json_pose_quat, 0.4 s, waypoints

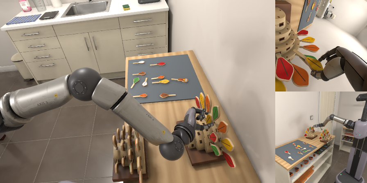R 264 -764 192, 41 -85 -34, 91 36 22, 19, tips 13 17 104, 13 60 105, 6 37 54, -9 36 48. Base. Camera -177 -675 712, 70 24 -67, 23 -97 -11
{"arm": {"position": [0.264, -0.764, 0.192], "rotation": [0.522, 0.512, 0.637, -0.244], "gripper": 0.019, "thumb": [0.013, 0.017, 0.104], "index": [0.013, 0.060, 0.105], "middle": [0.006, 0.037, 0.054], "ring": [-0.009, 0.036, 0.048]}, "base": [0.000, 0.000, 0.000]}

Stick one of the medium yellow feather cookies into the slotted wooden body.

{"arm": {"position": [0.267, -0.774, 0.179], "rotation": [0.521, 0.514, 0.636, -0.245], "gripper": 0.004, "thumb": [0.013, 0.022, 0.103], "index": [0.013, 0.054, 0.104], "middle": [0.006, 0.038, 0.053]}}
